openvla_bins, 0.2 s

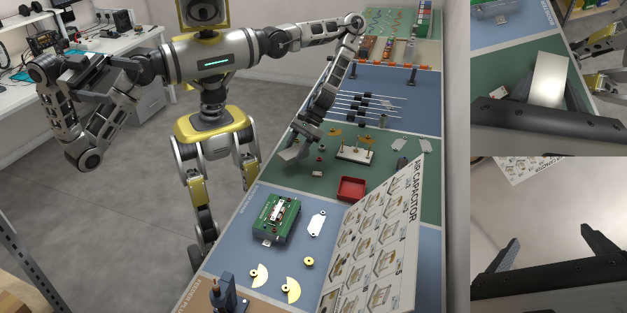R -244 -161 710, 94 20 -28, 33 -74 59, 110. L 203 -13 1171, -46 85 24, -53 -48 70, 53. Base. Camera 772, -7 -79 -60

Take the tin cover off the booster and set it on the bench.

128 128 128 128 128 128 255 133 119 152 128 135 135 100 128 128 128
